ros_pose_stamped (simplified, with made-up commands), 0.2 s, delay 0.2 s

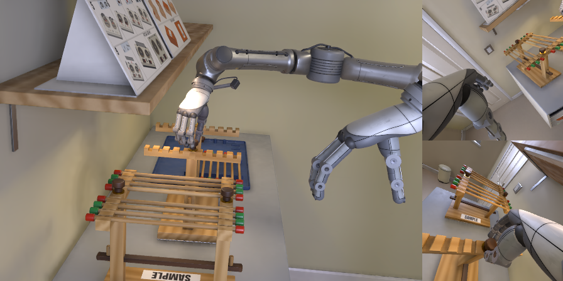R 829 -201 309, 0 0 -100, 41 91 0, 31, tips 15 27 134, 25 74 136, 6 74 135, -11 75 132. L 519 431 461, 0 0 -100, -100 0 0, 104, tips 9 10 133, 25 -112 135, 6 -113 135, -11 -113 131. Base. Camera 716 1145 755, 4 -95 -31, -100 -7 6
right_pose: {position: {x: 0.8287, y: -0.2012, z: 0.3091}, orientation: {x: -0.212, y: -0.977, z: 0.000, w: 0.000}}
right_gripper: {position: 0.0309}
right_thumb: {thumb_x: 0.0148, thumb_y: 0.0273, thumb_z: 0.1339}
right_index: {index_x: 0.0247, index_y: 0.0744, index_z: 0.1357}
right_middle: {middle_x: 0.0063, middle_y: 0.0743, middle_z: 0.1354}
right_ring: {ring_x: -0.0113, ring_y: 0.0747, ring_z: 0.1317}
left_pose: {position: {x: 0.5193, y: 0.4305, z: 0.4609}, orientation: {x: 0.707, y: -0.707, z: 0.000, w: 0.001}}
left_gripper: {position: 0.1037}
left_thumb: {thumb_x: 0.0088, thumb_y: 0.0099, thumb_z: 0.1331}
left_index: {index_x: 0.0249, index_y: -0.1125, index_z: 0.1348}
left_middle: {middle_x: 0.0065, middle_y: -0.1126, middle_z: 0.1353}
left_ring: {ring_x: -0.0114, ring_y: -0.1133, ring_z: 0.1313}
base: {forward: 0.0000, left: 0.0000, turn_left: 0.000}

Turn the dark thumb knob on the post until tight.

right_pose: {position: {x: 0.8280, y: -0.2012, z: 0.3093}, orientation: {x: -0.424, y: -0.906, z: 0.003, w: 0.002}}
right_gripper: {position: 0.0081}
right_thumb: {thumb_x: 0.0165, thumb_y: 0.0419, thumb_z: 0.1308}
right_index: {index_x: 0.0243, index_y: 0.0636, index_z: 0.1339}
right_middle: {middle_x: 0.0063, middle_y: 0.0682, middle_z: 0.1340}
right_ring: {ring_x: -0.0113, ring_y: 0.0663, ring_z: 0.1317}
left_pose: {position: {x: 0.5192, y: 0.4305, z: 0.4608}, orientation: {x: 0.707, y: -0.707, z: 0.000, w: 0.001}}
